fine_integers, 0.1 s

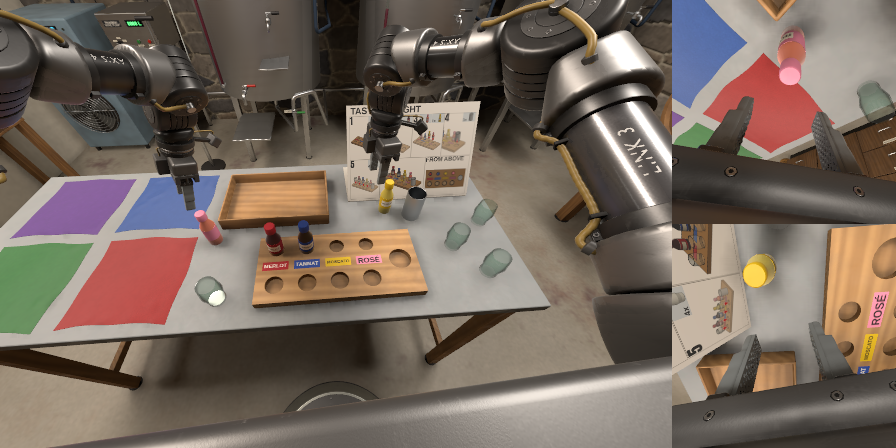R 644 -184 186, 0 0 -100, -99 -13 0, 50. L 605 307 189, -15 25 -96, -86 -50 0, 60. Base. Camera 126 -9 617, 63 -7 -77, -12 -99 0
64385,-18373,18616,-23578,20736,51,4969,60533,30749,18862,-25742,14781,3859,6021,0,0,0

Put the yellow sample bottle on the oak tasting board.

66318,-21814,18392,-23359,21091,-24,4969,60527,30758,18837,-25742,14781,3868,6021,0,0,0
